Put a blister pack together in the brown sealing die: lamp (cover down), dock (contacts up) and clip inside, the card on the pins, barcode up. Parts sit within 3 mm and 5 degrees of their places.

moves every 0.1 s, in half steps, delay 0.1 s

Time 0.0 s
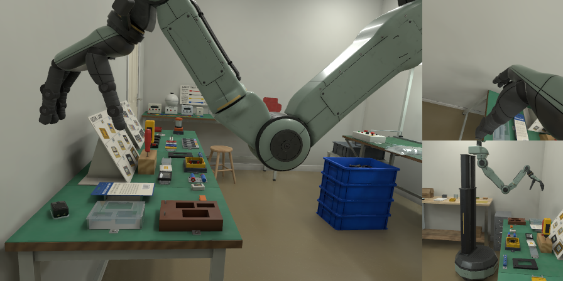C511 R445519376500600500401500515115t519487648i527625649m505626650r484626645e534524381

hold
Rm500498500
Ri497500500m500477498r500488501
Ri495500500m501448482r500451492
Ri493500499m502437455r502431465
Rm502456451r503443438
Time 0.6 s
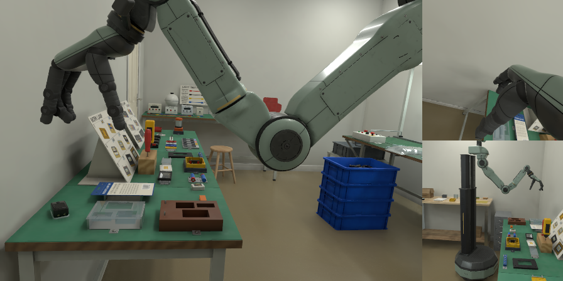C511 R445519376500600500401500515105t519487648i524625649m505596645r484604646e534524381

Rm502482467r504475447
Rm501496487
Rm500499493r500500492
Rm500500494
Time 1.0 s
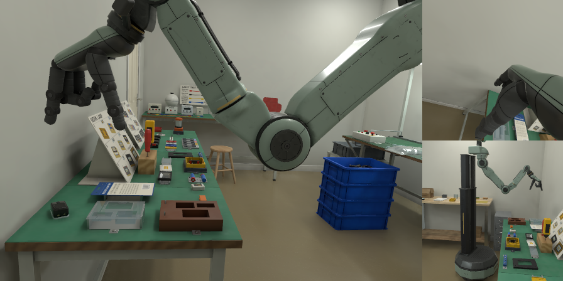C511 R445519376500600500401500515081t520487647i520621650m508553595r487548581e534524381

B500500499
B500500495
B500500490
B500500485
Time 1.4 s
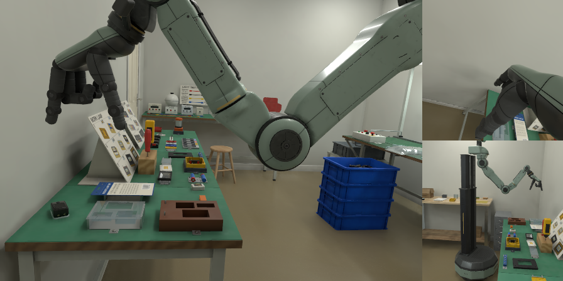C511 R445519377500600500401500516081t520487647i520621650m508553590r487548580e534524382

B500500480
R501500503 B500500475
B500500470
B500500466
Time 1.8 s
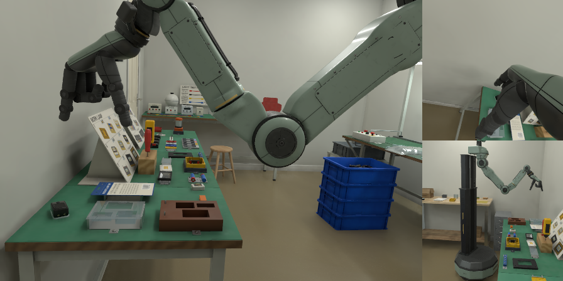C511 R445519390500600500403500523081t520487647i520621650m508553590r487548580e534524387

B500500462
B500500458
B500500454
B500500451
